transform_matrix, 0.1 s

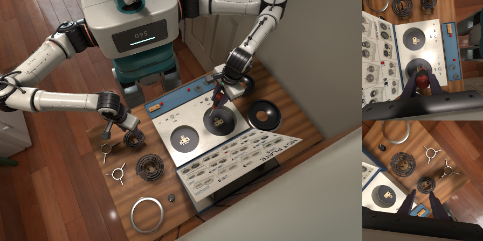R 400 -168 973, 0 2 -100, -72 -70 -1, 45. L 427 210 1017, 0 -13 -99, -99 -13 1, 32. Base. Camera 752 -65 1809, -35 12 -93, 36 93 -1
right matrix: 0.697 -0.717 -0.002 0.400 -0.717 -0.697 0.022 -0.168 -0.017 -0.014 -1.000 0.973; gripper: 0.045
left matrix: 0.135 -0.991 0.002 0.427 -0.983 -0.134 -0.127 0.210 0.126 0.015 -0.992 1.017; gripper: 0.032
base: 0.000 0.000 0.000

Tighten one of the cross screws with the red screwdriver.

right matrix: 0.705 -0.709 -0.007 0.400 -0.709 -0.705 0.002 -0.169 -0.007 0.003 -1.000 0.972
left matrix: 0.155 -0.988 0.006 0.430 -0.988 -0.155 -0.015 0.235 0.016 -0.003 -1.000 1.001; gripper: 0.023
